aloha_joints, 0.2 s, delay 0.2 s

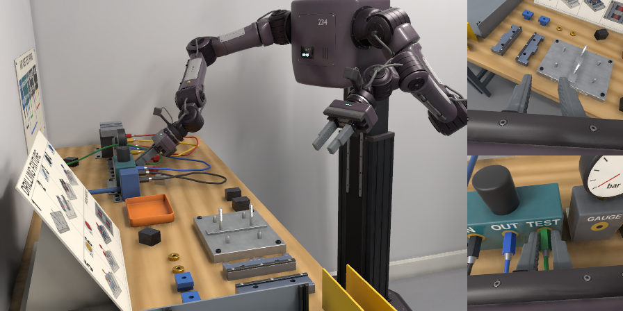R joints 72 43 -103 89 -24 -59 -49, 655 -248 908, 76 -30 -58, -37 -93 0, 15. L joints -11 38 35 119 -63 -36 -112, 522 419 1058, 82 0 -58, 0 -100 0, 34. Torso joints 788. Base. Camera 1361 1237 1358, -56 -78 -26, -81 59 -4
[-0.189, 0.659, 0.605, 2.083, -1.097, -0.620, -1.954, 0.31, 1.257, 0.752, -1.799, 1.561, -0.426, -1.034, -0.862, 0.14, 0.788, 0.000, 0.000, 0.000]

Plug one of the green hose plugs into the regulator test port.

[-0.186, 0.660, 0.600, 2.079, -1.095, -0.621, -1.955, 0.31, 1.252, 0.753, -1.789, 1.568, -0.442, -1.038, -0.855, 0.24, 0.788, 0.000, 0.000, -0.001]
